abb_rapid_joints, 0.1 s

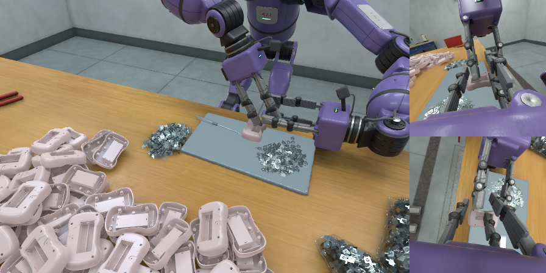R joints 134 51 -97 92 -67 41 -26, 657 133 813, 9 56 -82, 100 -7 6, 44. L joints 79 64 -41 63 -22 81 -98, 682 152 821, -7 -99 -8, -100 7 0, 44. Torso joints 238. Camera 1264 194 1193, -73 -28 -63, -37 93 2
T_ROB_R: MoveAbsJ [134.0,51.1,-97.1,92.3,-67.4,40.8,-26.0], vmax, fine, tool0;
T_ROB_R: g_MoveTo 43.7;
T_ROB_L: MoveAbsJ [79.3,64.0,-40.9,62.8,-21.7,80.6,-97.7], vmax, fine, tool0;
T_ROB_L: g_MoveTo 44.2;
Set_torso [238.1];

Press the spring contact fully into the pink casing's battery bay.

T_ROB_R: MoveAbsJ [136.3,48.6,-98.4,91.2,-67.8,45.0,-25.0], vmax, fine, tool0;
T_ROB_L: MoveAbsJ [78.6,64.6,-40.6,64.1,-21.5,80.0,-97.7], vmax, fine, tool0;
